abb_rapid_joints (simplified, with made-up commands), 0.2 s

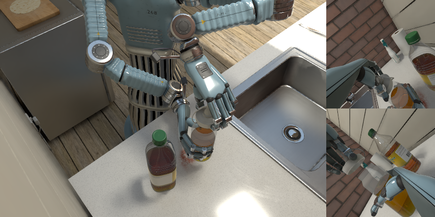R joints 76 -1 -97 74 -30 -63 -154, 516 334 91, 12 99 0, 99 -12 0, 67, tips 16 40 128, 24 123 127, 6 123 127, -11 128 123, -27 139 106. L joints 93 83 -76 124 59 -100 103, 512 309 218, 0 0 -100, -70 -71 0, 62, tips 17 -52 128, 25 -130 127, 6 -131 127, -11 -124 122, -27 -127 106. Torso joints 418. Camera 994 320 867, -58 -17 -80, -24 97 -3
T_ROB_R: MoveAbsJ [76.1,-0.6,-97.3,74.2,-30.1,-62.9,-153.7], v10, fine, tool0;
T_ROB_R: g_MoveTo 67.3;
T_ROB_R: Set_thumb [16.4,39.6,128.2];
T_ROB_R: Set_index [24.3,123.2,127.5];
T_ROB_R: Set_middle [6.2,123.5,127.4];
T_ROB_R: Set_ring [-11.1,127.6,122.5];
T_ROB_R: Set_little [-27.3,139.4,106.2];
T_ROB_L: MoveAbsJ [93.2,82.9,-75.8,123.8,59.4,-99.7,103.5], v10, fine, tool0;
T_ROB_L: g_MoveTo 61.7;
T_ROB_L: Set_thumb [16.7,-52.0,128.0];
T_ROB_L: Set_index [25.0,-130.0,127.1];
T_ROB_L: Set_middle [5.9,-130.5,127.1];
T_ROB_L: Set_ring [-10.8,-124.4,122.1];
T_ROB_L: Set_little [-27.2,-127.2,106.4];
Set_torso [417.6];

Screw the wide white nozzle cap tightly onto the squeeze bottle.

T_ROB_R: MoveAbsJ [76.2,-0.6,-97.3,74.2,-30.1,-62.7,-153.6], v10, fine, tool0;
T_ROB_R: g_MoveTo 52.2;
T_ROB_R: Set_thumb [16.7,47.9,128.8];
T_ROB_R: Set_index [23.5,112.2,126.5];
T_ROB_R: Set_middle [6.2,117.1,126.5];
T_ROB_R: Set_ring [-11.1,125.0,122.5];
T_ROB_R: Set_little [-27.5,140.0,107.0];
T_ROB_L: MoveAbsJ [92.0,82.3,-76.3,124.1,58.2,-99.2,104.7], v60, fine, tool0;
T_ROB_L: g_MoveTo 47.2;
T_ROB_L: Set_thumb [17.7,-65.8,127.9];
T_ROB_L: Set_index [23.9,-117.2,127.0];
T_ROB_L: Set_middle [6.0,-122.9,126.9];
T_ROB_L: Set_ring [-10.9,-124.3,122.1];
T_ROB_L: Set_little [-27.2,-127.0,106.4];
